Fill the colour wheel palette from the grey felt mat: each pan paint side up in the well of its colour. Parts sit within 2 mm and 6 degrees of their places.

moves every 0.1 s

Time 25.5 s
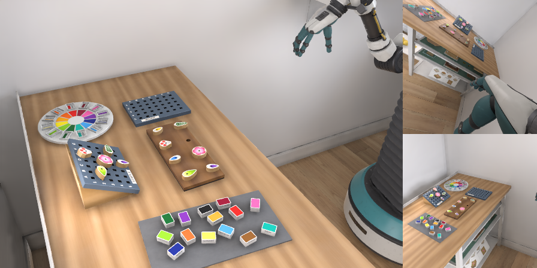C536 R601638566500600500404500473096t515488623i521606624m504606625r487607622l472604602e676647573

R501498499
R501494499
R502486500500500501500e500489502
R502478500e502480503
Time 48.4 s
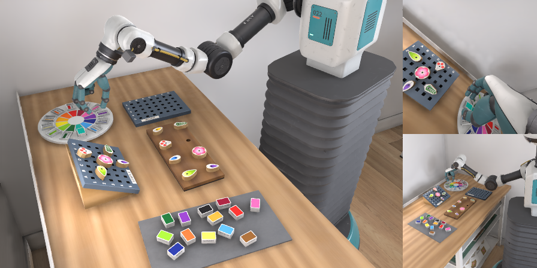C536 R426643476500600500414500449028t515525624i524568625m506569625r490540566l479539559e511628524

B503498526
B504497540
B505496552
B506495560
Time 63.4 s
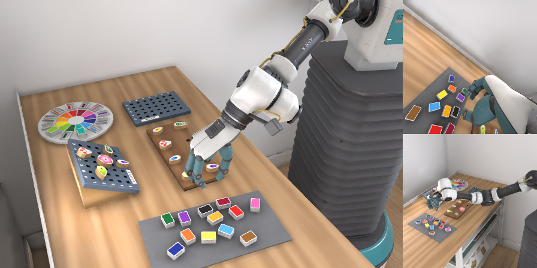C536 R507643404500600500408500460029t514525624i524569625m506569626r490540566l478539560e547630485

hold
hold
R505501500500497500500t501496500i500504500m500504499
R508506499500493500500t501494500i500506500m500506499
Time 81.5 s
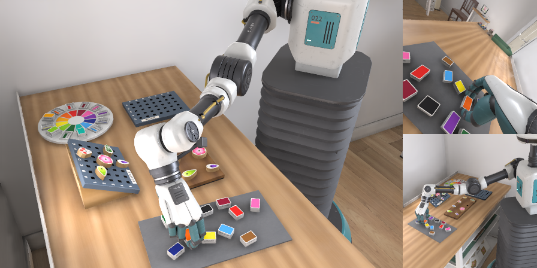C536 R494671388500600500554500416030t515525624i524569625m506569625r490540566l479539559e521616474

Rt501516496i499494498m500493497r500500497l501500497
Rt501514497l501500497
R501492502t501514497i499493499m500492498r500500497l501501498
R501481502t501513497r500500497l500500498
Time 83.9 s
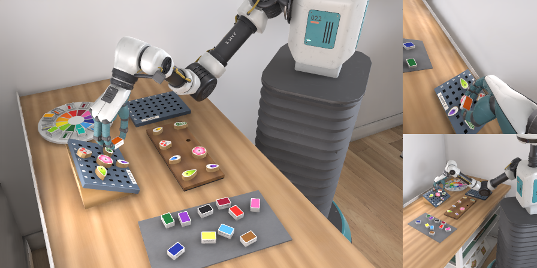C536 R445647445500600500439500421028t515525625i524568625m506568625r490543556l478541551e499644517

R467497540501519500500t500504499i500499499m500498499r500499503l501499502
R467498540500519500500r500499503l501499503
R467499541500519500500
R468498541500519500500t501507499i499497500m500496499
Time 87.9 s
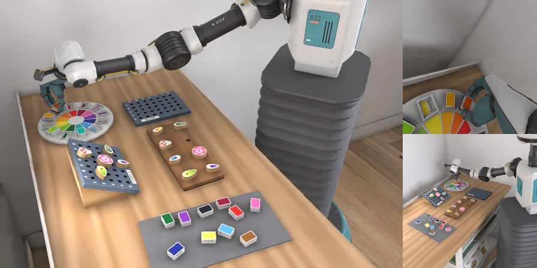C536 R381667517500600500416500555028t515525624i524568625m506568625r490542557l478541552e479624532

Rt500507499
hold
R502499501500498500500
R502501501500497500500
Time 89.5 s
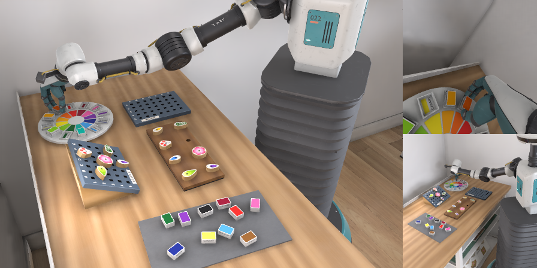C536 R381669517500600500415500552030t515523625i524569626m506568626r490542560l479540554e479625532

Rt500496500i500505500m500504500
Rt500494499i500507500m500508500r500499502l500500501
Rt500496500i500504500m500505500r500498503l500499503
Rr500498503l501498503
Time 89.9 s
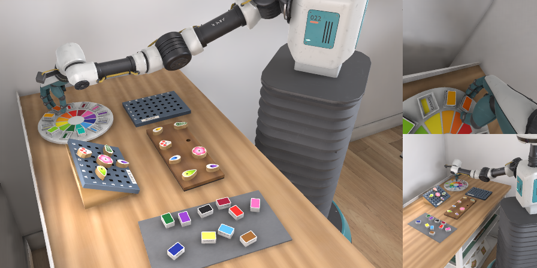C536 R381669517500600500415500552042t515518625i524575626m506575626r490540562l478540556e480625532

Rr500499503l501499503
R503492501l500500502
R503482501r500500502l500501503
R504470498l500500502
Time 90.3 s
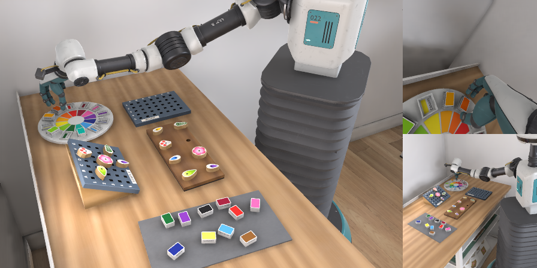C536 R381665517500600500415500552042t515518625i524575626m506575626r490539565l479539559e479624533

R508461492500499500500r500501501
R516460480500498500500r500501501
R524468469500498500500
R529477460500498500500
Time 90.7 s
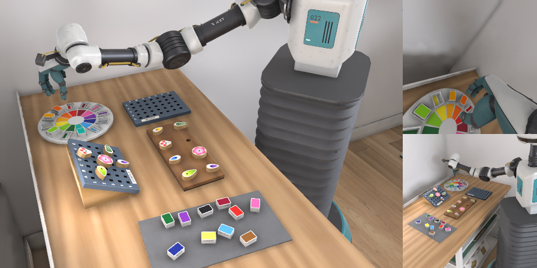C536 R389651507500600500413500550042t515518625i524575626m506575626r490540566l479539560e479624533

R530483457500498500500
R531487457500498500500
R531489457500498500500
R531491456500498499500
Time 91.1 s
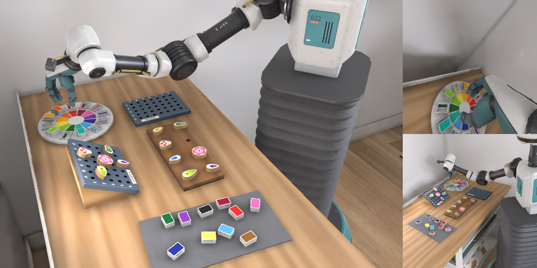C536 R401646489499600500412499548042t515518625i524575626m506575626r490540566l479539560e484628523

R531492456
R531493455499498500500
R531494456
R531495456500499500500
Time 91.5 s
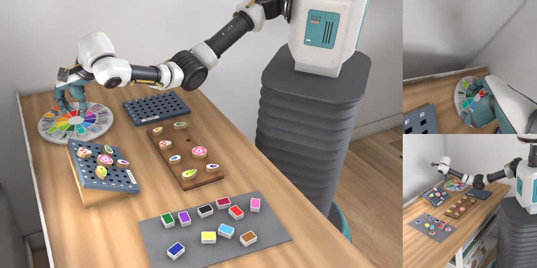C536 R413644472499600500411500546042t515518625i524575626m506575626r490540566l479539560e492630508

R531496457
R528497460500499500500
R524498466
R519498474500499500500
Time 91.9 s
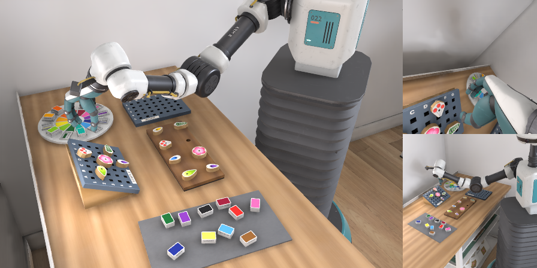C536 R425643454500600500411500545042t515518625i524575626m506575626r490540566l479539560e500628495

R514498483
R508498490
R504498496
R502498500
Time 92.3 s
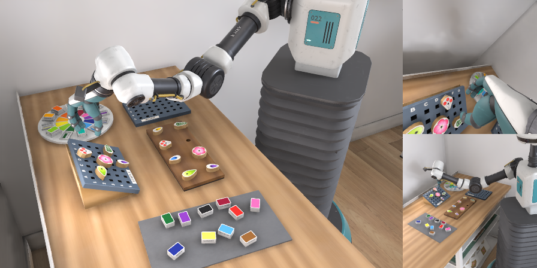C536 R428643450500600500411500545042t515518625i524575626m506575626r490540566l479539560e503627492

hold
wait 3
R500499500
hold
R501498501
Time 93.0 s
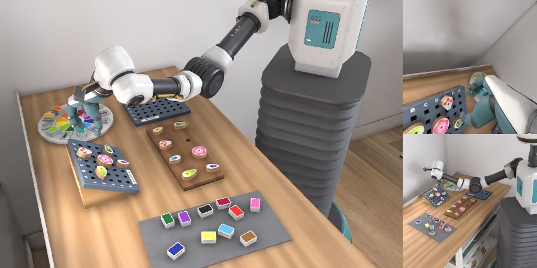C536 R428644450500600500411500545042t515518625i524575626m506575626r490540566l479539560e503627492

hold
hold
hold
B499502504
B498508516
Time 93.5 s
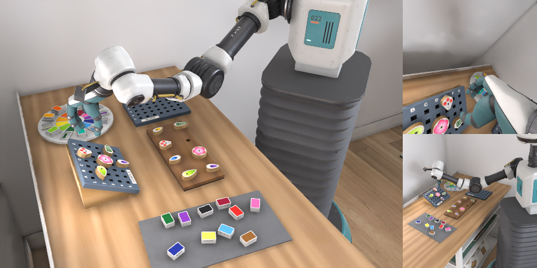C536 R428644450500600500410500545042t515518625i524575626m506575626r490540566l479539560e503627492

B496515532
B494522546
B493528558
B492532565
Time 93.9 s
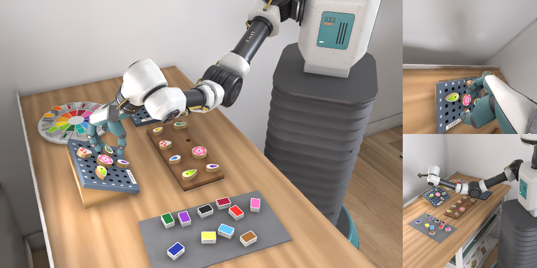C536 R450643427500600500405500532042t515518625i524575626m506575626r490540566l479539560e519627478

B491533568
B491531565
B492527558
B494523547
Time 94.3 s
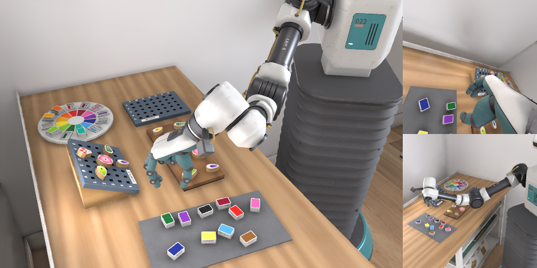C536 R489643398500600500401499513042t515518625i524575626m506575626r490540566l479539560e546627462

B496516534
B498508518
hold
hold
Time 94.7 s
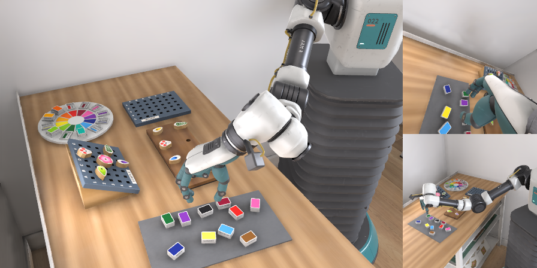C536 R503643391499600500400499506042t515518625i524575626m506575626r490540566l479539560e555627458

hold
hold
hold
hold
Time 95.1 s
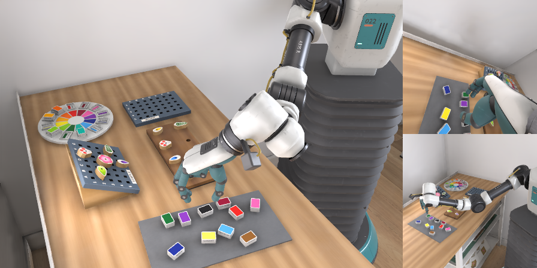C536 R502643391500600500400500506042t515518625i524575626m506575626r490540566l479539560e555627458

hold
hold
R505504498500498500500
R510512494500496500500
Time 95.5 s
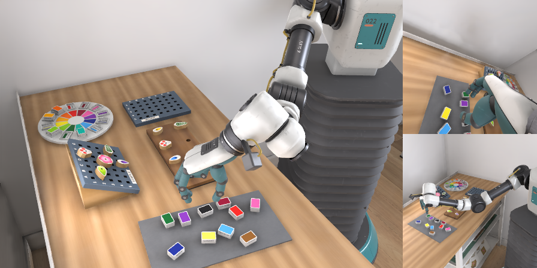C536 R503644390500600500400500505042t515518625i524575626m506575626r490540566l479539560e555627458

R512525494500495500500
R509535496500495500500
R505539498500496500500
R502536500
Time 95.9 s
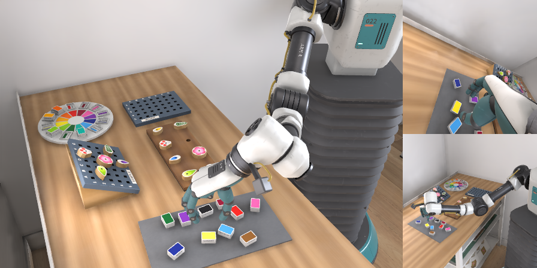C536 R506658388500600501400500498042t515518625i524575626m506575626r490540566l479539560e558633461

R501530501499499500500
R501524501
R501516501
R502510501
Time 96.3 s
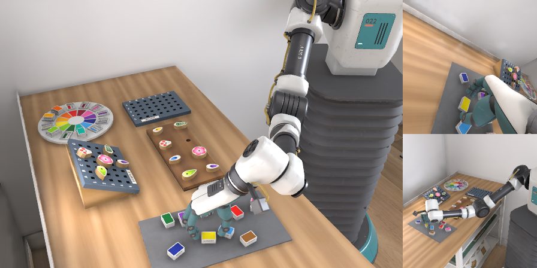C536 R506669388500600500400500498042t515518625i524575626m506575626r490540566l479539560e559636464

R501505501
hold
R501499501
R501498501
hold
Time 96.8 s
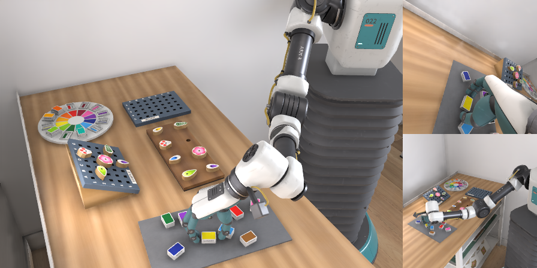C536 R506671388500600500400500498042t515518625i524575626m506575626r490540566l479539560e559637464

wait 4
R501497501
hold
hold
hold
Rt500507500i500494500m500494500
hold
Ri500494500m500494500
